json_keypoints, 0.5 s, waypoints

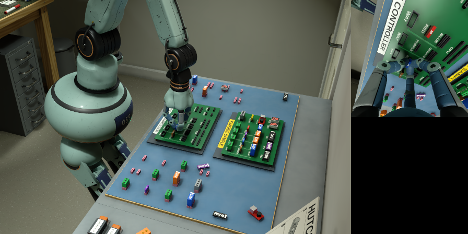R 309 -110 908, -3 0 -100, 100 1 -3, 0, tips 0 -9 145, 5 5 143, -5 5 143. Base. Camera 677 -1129 1684, -29 78 -56, 94 35 1
{"arm": {"points": [312.8, -110.0, 1027.9, 299.4, -110.2, 908.3, 319.4, -110.0, 907.7], "thumb": [0.0, -9.1, 145.0], "index": [4.8, 5.2, 143.3], "middle": [-4.8, 4.9, 143.3]}, "base": [0.0, 0.0, 0.000]}

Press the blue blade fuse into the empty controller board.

{"arm": {"points": [313.9, -109.9, 1031.5, 293.6, -109.9, 912.1, 326.6, -109.5, 911.0], "thumb": [0.0, -17.7, 145.6], "index": [12.4, 9.5, 144.6], "middle": [-12.4, 9.4, 144.8]}, "base": [0.1, 0.1, 0.000]}
